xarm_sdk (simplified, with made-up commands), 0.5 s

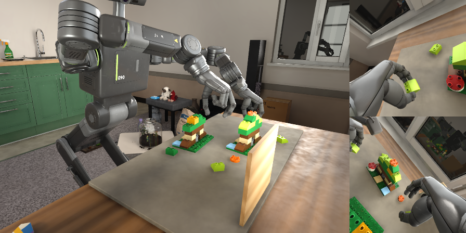R 563 -36 900, 0 0 -100, 93 36 0, 42, tips 14 18 124, 24 75 125, 6 75 125, -10 41 64, -21 39 58. L 587 261 803, 0 0 -100, -81 -59 0, 26, tips 16 -25 124, 24 -66 125, 7 -66 125, -10 -42 56, -22 -41 51. Base. Camera 880 -691 1117, -57 76 -31, 80 60 1
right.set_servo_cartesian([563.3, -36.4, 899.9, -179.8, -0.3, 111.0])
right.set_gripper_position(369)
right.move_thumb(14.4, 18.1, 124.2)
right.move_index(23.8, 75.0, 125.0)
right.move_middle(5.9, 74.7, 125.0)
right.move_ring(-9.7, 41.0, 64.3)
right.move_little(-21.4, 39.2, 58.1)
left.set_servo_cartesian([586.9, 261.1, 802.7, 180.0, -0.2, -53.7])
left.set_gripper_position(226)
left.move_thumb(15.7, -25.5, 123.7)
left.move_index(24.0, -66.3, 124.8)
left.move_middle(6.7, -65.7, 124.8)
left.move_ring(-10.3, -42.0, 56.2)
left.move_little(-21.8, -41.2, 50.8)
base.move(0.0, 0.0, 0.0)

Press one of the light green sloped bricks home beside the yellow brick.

right.set_servo_cartesian([649.6, -101.1, 862.4, -180.0, -0.2, 131.9])
right.set_gripper_position(372)
right.move_thumb(14.4, 17.8, 124.2)
right.move_index(23.8, 75.0, 124.9)
right.move_middle(5.9, 74.5, 125.0)
right.move_ring(-9.7, 40.0, 65.9)
right.move_little(-21.2, 39.1, 58.6)
left.set_servo_cartesian([546.1, 156.2, 849.0, 180.1, -0.2, -61.2])
left.set_gripper_position(3)
left.move_thumb(17.5, -56.9, 112.0)
left.move_index(21.9, -51.3, 119.9)
left.move_middle(5.5, -44.7, 115.7)
left.move_ring(-10.6, -42.3, 55.8)
left.move_little(-21.8, -42.3, 50.8)
base.move(0.0, -0.1, 0.0)
